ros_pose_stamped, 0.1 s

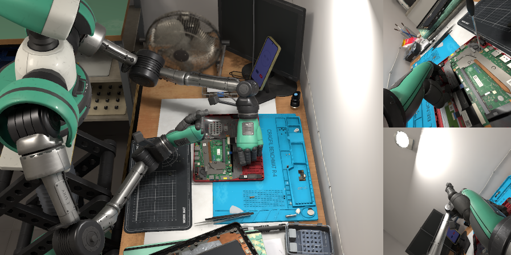R 436 15 223, 41 83 38, 85 -50 17, 0, tips 54 100 77, 23 46 56, 5 45 53, -13 42 46, -29 41 43. L 555 -10 10, 0 1 -100, 6 100 1, 1, tips 18 -35 106, 18 -59 108, 7 -43 74, -10 -40 65, -21 -39 59. Base. Camera 439 -1183 1246, -2 73 -68, 100 -3 -6
right_pose: {position: {x: 0.4358, y: 0.0149, z: 0.2226}, orientation: {x: -0.444, y: -0.336, z: -0.744, w: 0.369}}
right_gripper: {position: 0.0000}
right_thumb: {thumb_x: 0.0537, thumb_y: 0.0997, thumb_z: 0.0775}
right_index: {index_x: 0.0229, index_y: 0.0464, index_z: 0.0559}
right_middle: {middle_x: 0.0049, middle_y: 0.0447, middle_z: 0.0529}
right_ring: {ring_x: -0.0128, ring_y: 0.0420, ring_z: 0.0464}
right_little: {little_x: -0.0287, little_y: 0.0406, little_z: 0.0435}
left_pose: {position: {x: 0.5551, y: -0.0102, z: 0.0103}, orientation: {x: -0.029, y: -1.000, z: -0.006, w: 0.002}}
left_gripper: {position: 0.0006}
left_thumb: {thumb_x: 0.0179, thumb_y: -0.0354, thumb_z: 0.1061}
left_index: {index_x: 0.0182, index_y: -0.0586, index_z: 0.1081}
left_middle: {middle_x: 0.0065, middle_y: -0.0435, middle_z: 0.0742}
left_ring: {ring_x: -0.0097, ring_y: -0.0398, ring_z: 0.0655}
left_little: {little_x: -0.0212, little_y: -0.0390, little_z: 0.0592}
base: {forward: 0.0000, left: 0.0000, turn_left: 0.000}

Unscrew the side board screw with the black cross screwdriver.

right_pose: {position: {x: 0.4380, y: 0.0156, z: 0.2203}, orientation: {x: -0.445, y: -0.336, z: -0.743, w: 0.369}}
right_thumb: {thumb_x: 0.0546, thumb_y: 0.0996, thumb_z: 0.0773}
right_index: {index_x: 0.0229, index_y: 0.0483, index_z: 0.0553}
right_middle: {middle_x: 0.0049, middle_y: 0.0470, middle_z: 0.0518}
right_ring: {ring_x: -0.0130, ring_y: 0.0435, ring_z: 0.0456}
right_little: {little_x: -0.0290, little_y: 0.0421, little_z: 0.0425}
left_pose: {position: {x: 0.5544, y: -0.0089, z: 0.0039}, orientation: {x: -0.029, y: -1.000, z: -0.010, w: 0.004}}
left_gripper: {position: 0.0025}
left_index: {index_x: 0.0172, index_y: -0.0621, index_z: 0.1117}
left_middle: {middle_x: 0.0065, middle_y: -0.0439, middle_z: 0.0748}
left_ring: {ring_x: -0.0097, ring_y: -0.0398, ring_z: 0.0656}
left_little: {little_x: -0.0207, little_y: -0.0384, little_z: 0.0586}
base: {forward: -0.0002, left: 0.0000, turn_left: 0.000}
